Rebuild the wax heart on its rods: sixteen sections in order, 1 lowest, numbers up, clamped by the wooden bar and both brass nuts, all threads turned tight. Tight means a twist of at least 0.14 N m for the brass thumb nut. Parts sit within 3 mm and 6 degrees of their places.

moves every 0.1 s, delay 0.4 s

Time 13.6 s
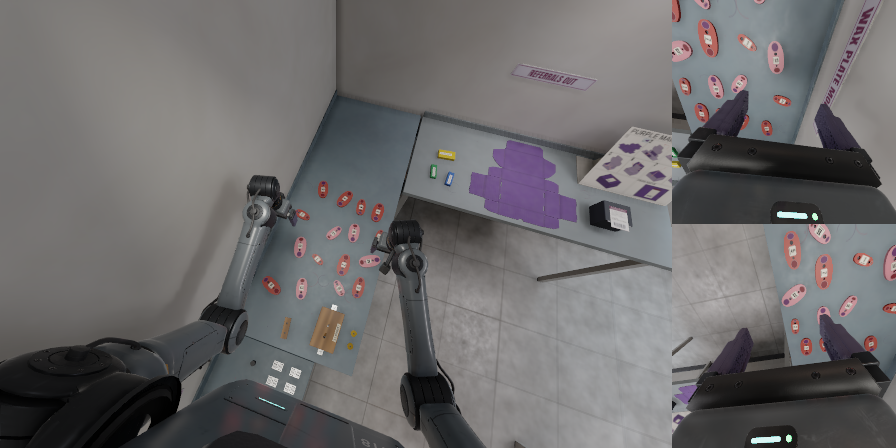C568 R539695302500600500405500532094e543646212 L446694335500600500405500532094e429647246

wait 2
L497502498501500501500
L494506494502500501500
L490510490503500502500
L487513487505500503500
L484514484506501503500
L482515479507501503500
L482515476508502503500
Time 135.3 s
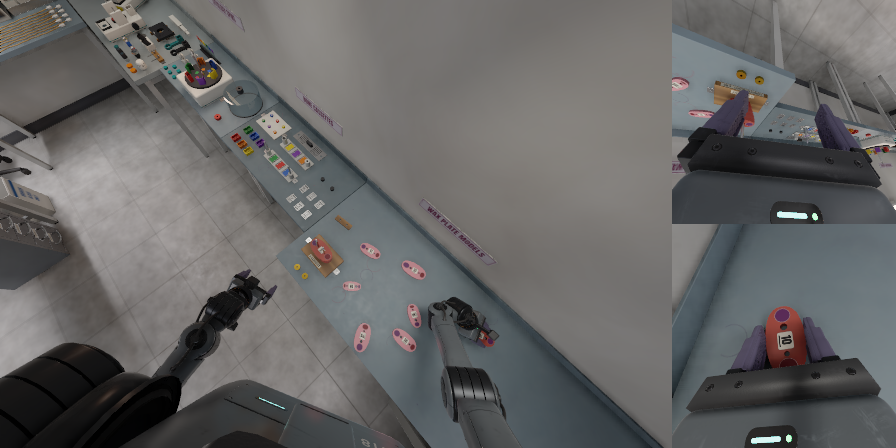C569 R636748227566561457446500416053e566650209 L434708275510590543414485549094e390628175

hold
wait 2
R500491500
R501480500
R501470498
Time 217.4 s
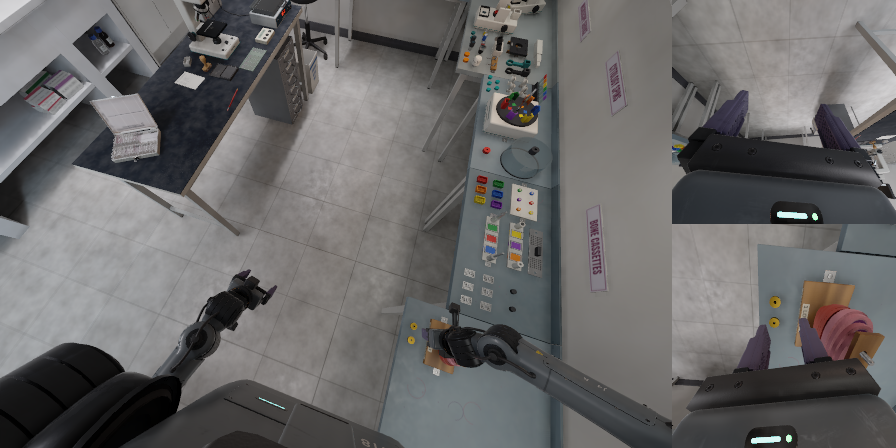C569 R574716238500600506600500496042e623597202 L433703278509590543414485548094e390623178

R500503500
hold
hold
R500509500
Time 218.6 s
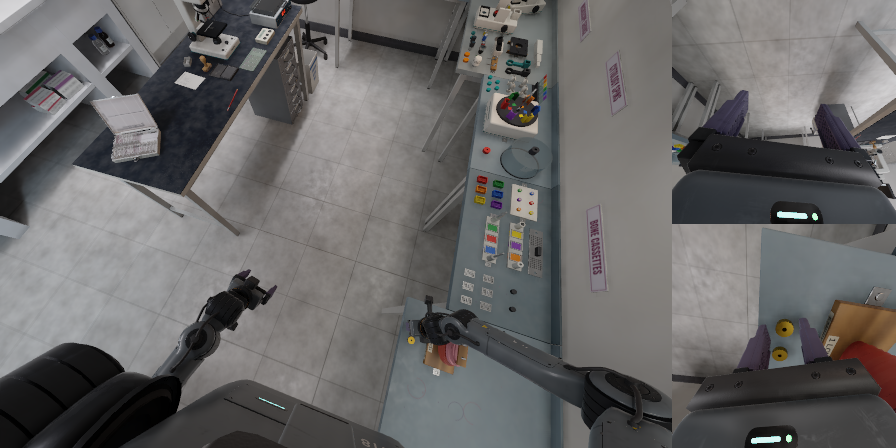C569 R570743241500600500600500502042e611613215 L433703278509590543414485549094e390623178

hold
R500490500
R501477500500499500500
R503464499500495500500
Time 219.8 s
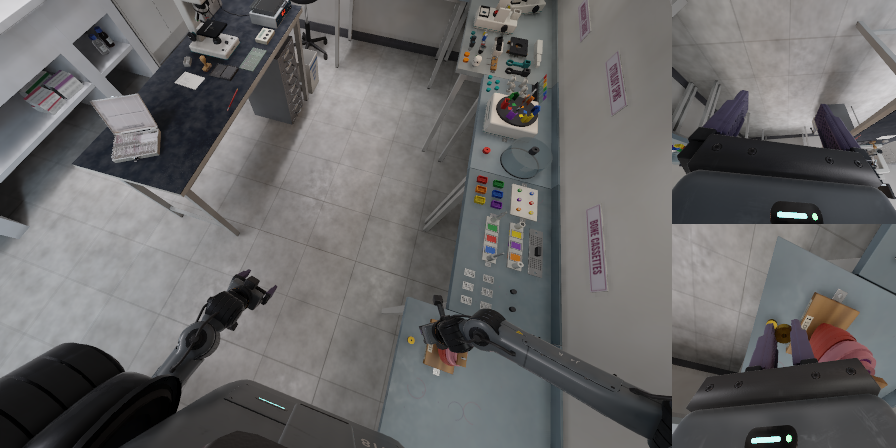C569 R573716240500600500596500527022e621599209 L433703278509590543414485549094e389623178

R535497482499470500500
R529506487500478500500
R520506491500486500500
R510504495
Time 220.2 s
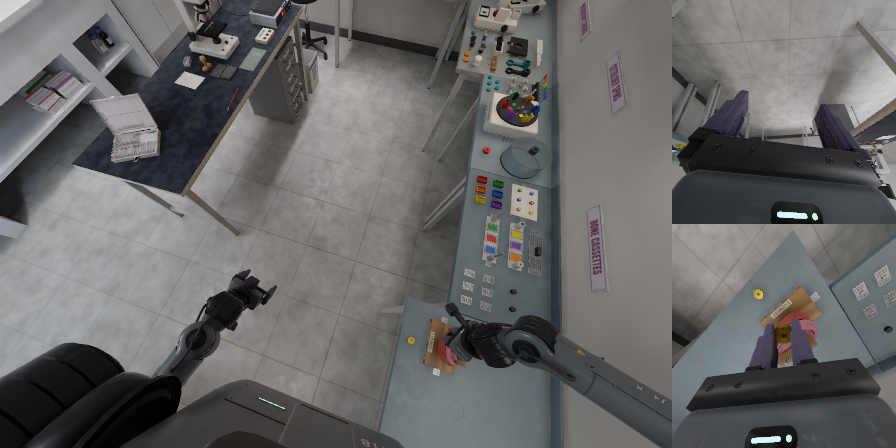C569 R584696235500600500571500570022e628583197 L433702278509590543414486549094e389623178

R503501498500498499500
hold
R500500501500500500500
hold
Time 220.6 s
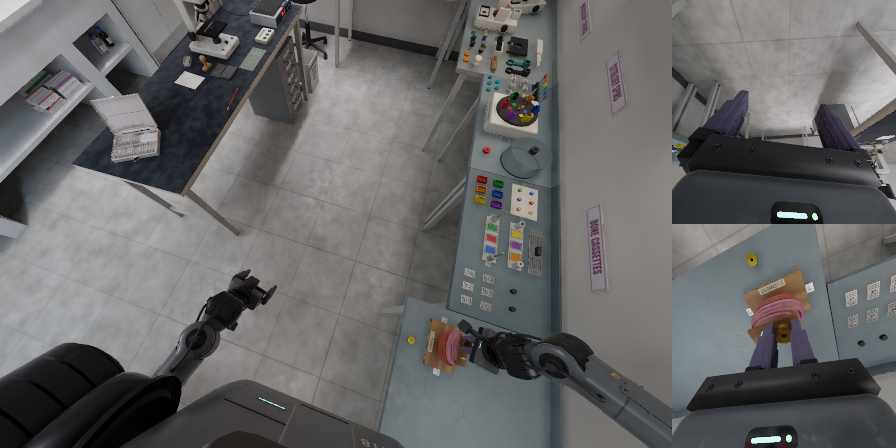C569 R595698230500600500548500588022e629578186 L433702278509590543414485549094e389623178

R500500500
R500501500
R500503499
R500504500
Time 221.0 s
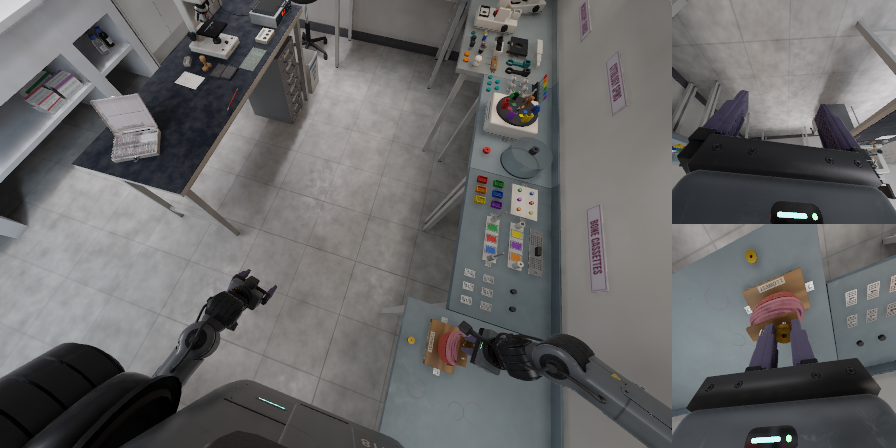C569 R595698230500600500548500588022e629578186 L433702278509590543414485549094e389623178

R500504500
R500504500
R500504500
R500504500
R500504500
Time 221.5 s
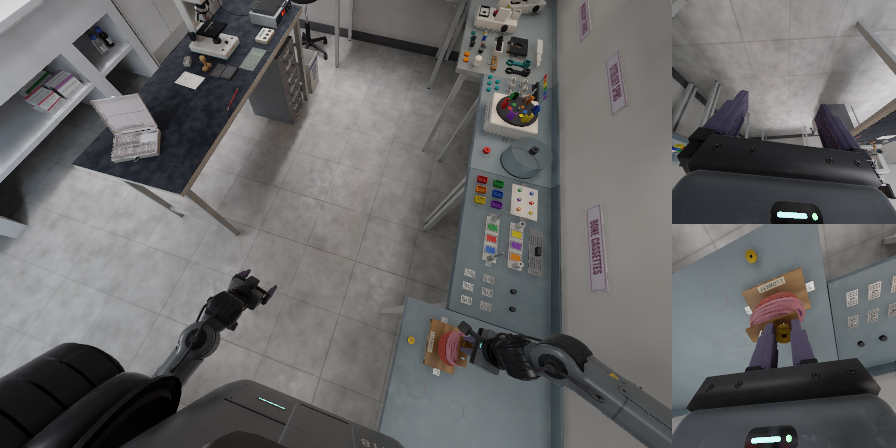C569 R595699230500600500548500588022e629579186 L433702278509590543414485549094e389623178

R500505500
R500504500
R500500500
hold
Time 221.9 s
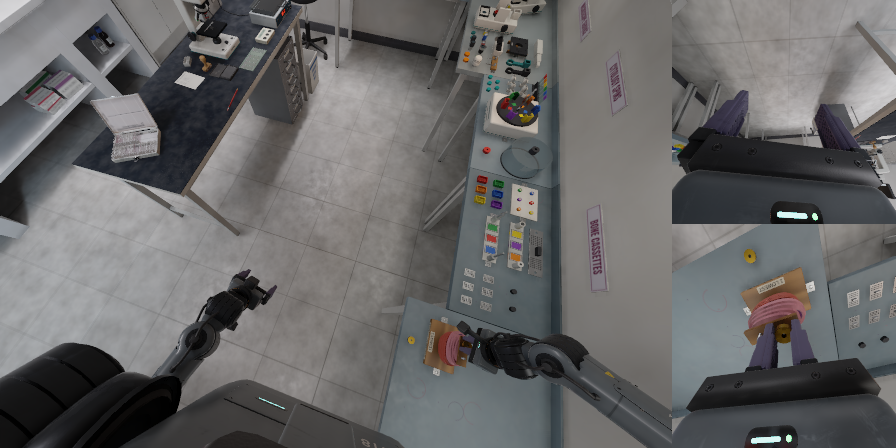C569 R595701230500600500548500588022e629580187 L433702278509590543414485549094e389623178

hold
hold
hold
hold
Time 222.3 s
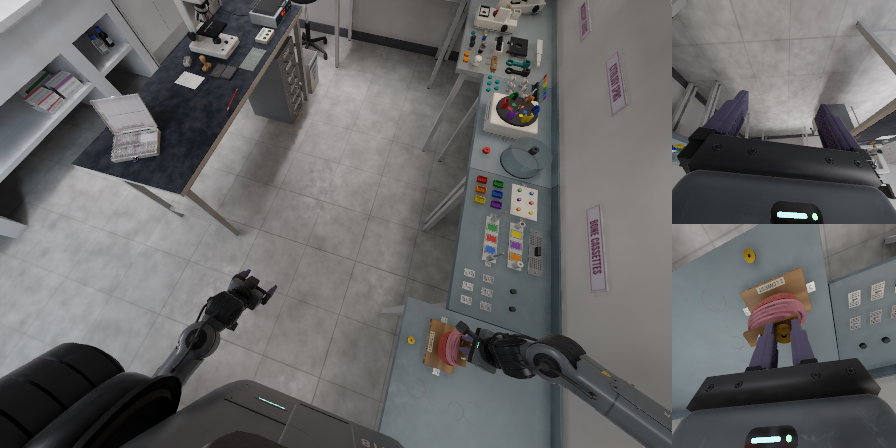C569 R595702230500600500548500588022e629580187 L433702278509590543414485549094e389623178

R499500501500524501500
R499500501500548501500
R499500501500556501500
R500500501500557500500
R500500501500557500500
R500500501500557501500e500499500
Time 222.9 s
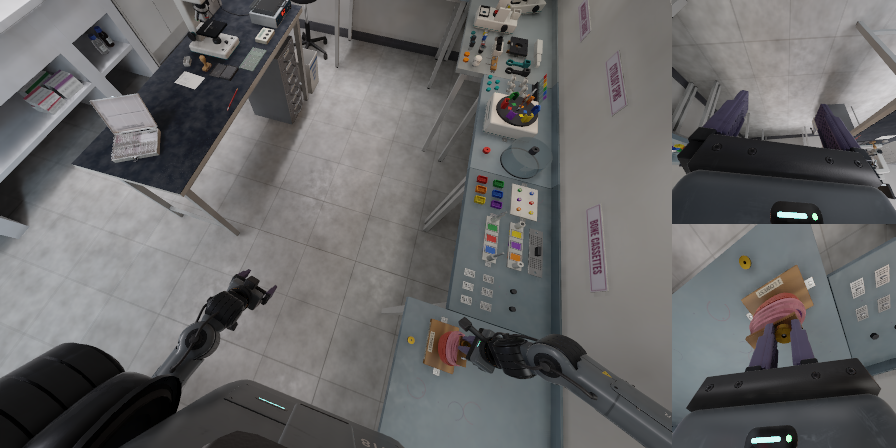C569 R595702230500600500568500573022e629580187 L433702278509590543414485549094e389623178

R500500500500557500500
R500500500500557500500
R500500500500557501500
R500500500500557500500
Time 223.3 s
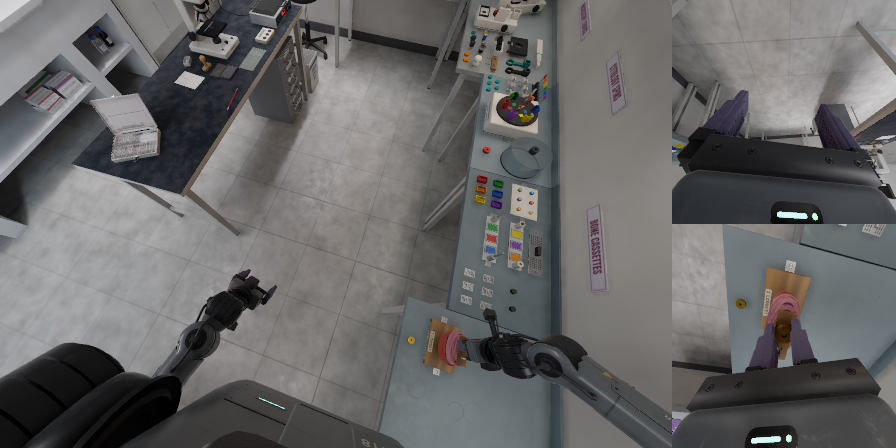C569 R595702230500600500600500496022e628581186 L433702278509590543414485549094e389623178

R499500500500557500500
R499500500500557501500
R499500500500557501500
R499500500500557500500e501498501
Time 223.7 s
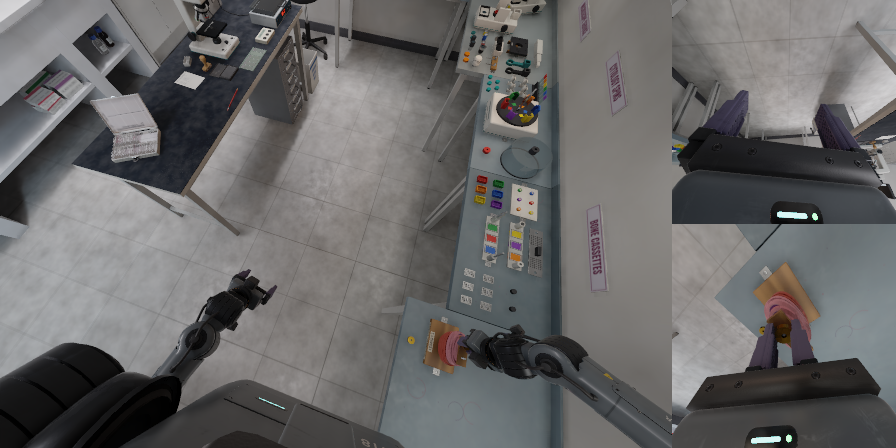C569 R595702230500600500562500421022e628582185 L433702278509590543414485549094e389623178

R499500500500557500500
R499500500500557501500
R499500500500557501500
R499500500500557501500
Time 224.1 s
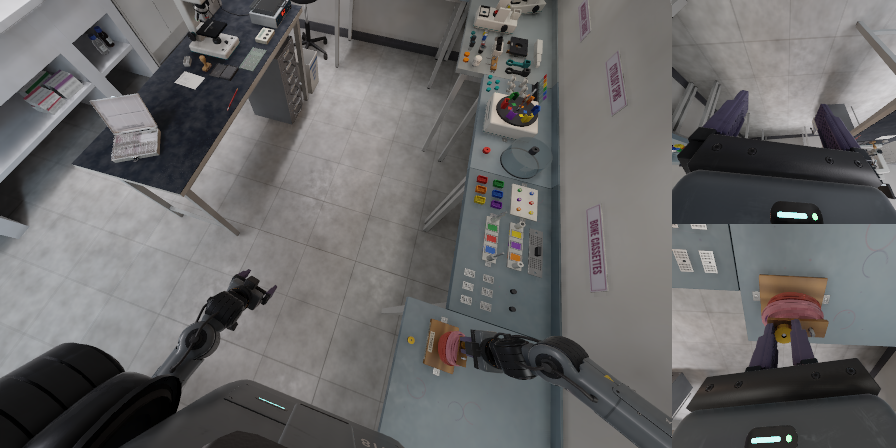C569 R595702230500600500480500402022e628583184 L433702278509590543414485549094e389623178

R499500500500557501500
R499500500500557501500
R499500500500557501500
R499500501500557501500
